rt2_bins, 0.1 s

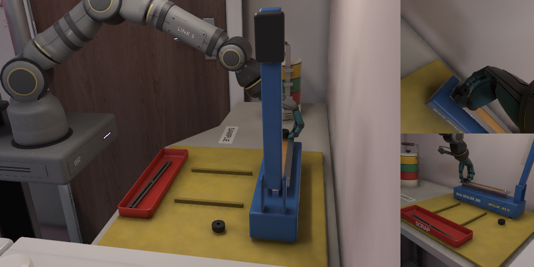R 655 73 110, -2 -1 -100, 100 1 -2, 25, tips 18 21 103, 17 59 104, 3 59 104. Base. Camera 716 -824 491, -26 89 -39, 97 25 -7

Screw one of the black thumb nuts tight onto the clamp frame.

0 128 128 129 127 127 163 156 128 130 128 129 126 128 129 124 129 128 128 128
